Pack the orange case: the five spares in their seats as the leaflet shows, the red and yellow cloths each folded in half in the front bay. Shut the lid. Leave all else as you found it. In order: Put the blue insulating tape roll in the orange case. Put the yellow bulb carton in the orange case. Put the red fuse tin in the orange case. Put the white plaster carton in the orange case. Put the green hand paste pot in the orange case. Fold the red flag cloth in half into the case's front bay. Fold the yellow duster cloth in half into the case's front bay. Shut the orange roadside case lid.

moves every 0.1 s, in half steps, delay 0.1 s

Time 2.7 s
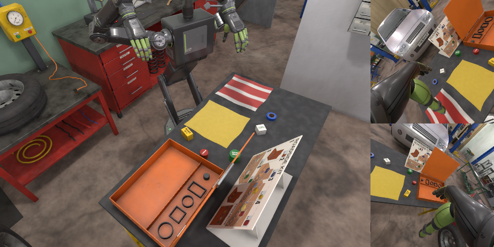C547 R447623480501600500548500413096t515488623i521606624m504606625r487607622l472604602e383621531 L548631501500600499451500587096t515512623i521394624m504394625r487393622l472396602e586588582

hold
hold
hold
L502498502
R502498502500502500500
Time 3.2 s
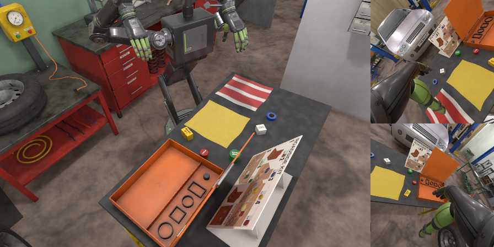C547 R446623480501600500548499413096t515488623i521606624m504606625r487607622l472604602e383621531 L548631501500600499451501587096t515512623i521394624m504394625r487393622l472396602e586587582

R500504498
R497510492500504500500
R496518488502506500500e495512497
R496526484502506498500e494516499
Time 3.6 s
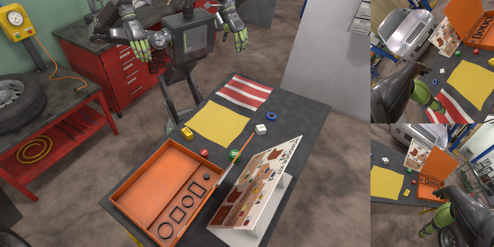C547 R446625479501600500546500411096t515488623i521606624m504606625r487607622l472604602e383622531 L548631501500600499451501587096t515512623i521394624m504394625r487393622l472396602e586587582

R495532481502508498500e491522497
R495540479502508498500e493526495
R496548476504508497500e493532493
R500556476504508497500e493536491
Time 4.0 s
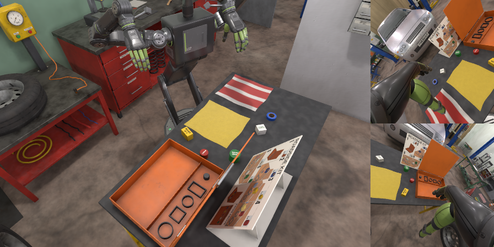C547 R445633474503600502542501409096t515488623i521606624m504606625r487607622l472604602e381626530 L548631501500600499451501587096t515512623i521394624m504394625r487393622l472396602e586587582

R504562475502508498500e494538489
R510566474502506498500e498540484
R519568477504504499500e499538482
R528570482e503540477
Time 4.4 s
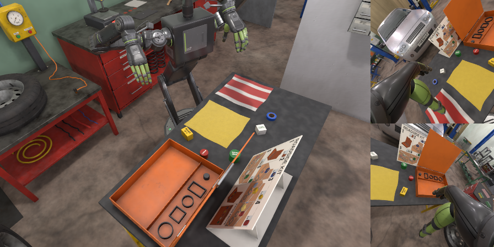C547 R446647468505600505537502407096t515488623i521606624m504606625r487607622l472604602e380634528 L548631501500600499451501587096t515512623i521394624m504394625r487393622l472396602e586587582

R534572485502498500500e505538477
R541572490500496500500e507536477
R548568495500494500500e510532472
R553566500498492500500e514528470
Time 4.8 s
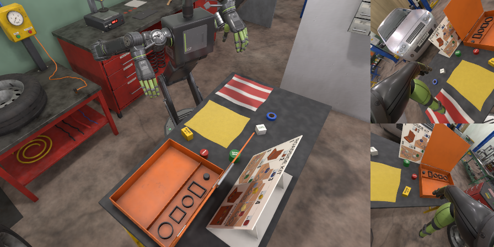C547 R454663465505600506539504408096t515488623i521606624m504606625r487607622l472604602e381642522 L548631501500600499451501587096t515512623i521394624m504394625r487393622l472396602e586587582

R555560504498490500500e514524474
R558556510498488502500e516522471
R559552515496486503500e518516471 Le500496498
R557546518496486501500e516512473
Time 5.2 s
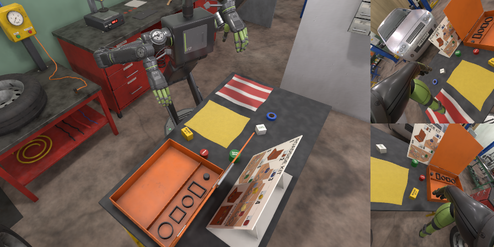C547 R466676466503600506546503411096t515488623i521606624m504606625r487607622l472604602e385648516 L548631501500600499451501587096t515512623i521394624m504394625r487393622l472396602e586587582

R551538519496486501500e517508477 Le500502498
R546536523496486503500e517508475
R542528522496488501500e515506478
R538526523496488501500e515500480
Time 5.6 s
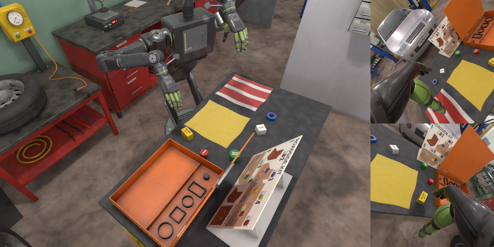C547 R477685470501600503555501417096t515488623i521606624m504606625r487607622l472604602e389651510 L548631501500600499451500587096t515512623i521394624m504394625r487393622l472396602e586587582

R531520520496490501500e512500486
R525516518498492502500e510500486
R518510515498494502500e506500489
R512506510498494500500e503496495
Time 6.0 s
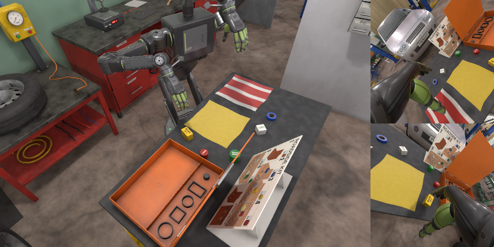C547 R483690473500600501561501421096t515488623i521606624m504606625r487607622l472604602e392651506 L548631501500600499451501587096t515512623i521394624m504394625r487393622l472396602e586587582

R505502507
hold
hold
hold
hold
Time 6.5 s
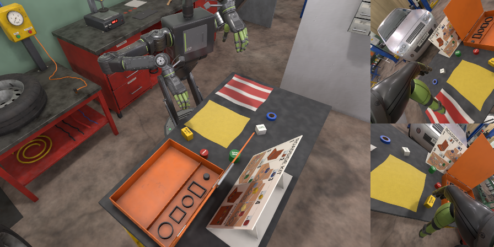C547 R484690474500600500563500422096t515488623i521606624m504606625r487607622l472604602e393650506 L548631501500600499451501587096t515512623i521394624m504394625r487393622l472396602e586587582

hold
R503496504
hold
R501496504
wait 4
Li501500500m501500500r500516501l500505503
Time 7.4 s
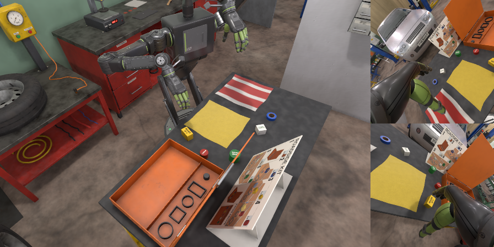C547 R484690474500600500563500422096t515488623i521606624m504606625r487607622l472604602e393650506 L548631501500600499451501587096t515512623i521394624m504394625r487393622l472396602e586587582

Li502500500r500543492l502529507
Li502500500m502500500r502562465l507558492
Lr503547448l507558463
Lr502521459l503533453
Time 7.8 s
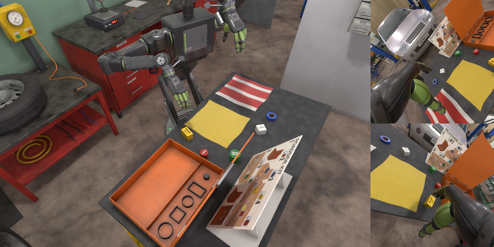C547 R484690474500600500563500422096t515488623i521606624m504606625r487607622l472604602e393650506 L548631501500600499451501587096t515512623i523395624m506394625r488451600l477443603e586587582

Ll501507467
Ll500499490
Lr500500498l501500498
Lr500500498l501500498
Ri501500500m501500500r500484501l500495502 Lr500500498
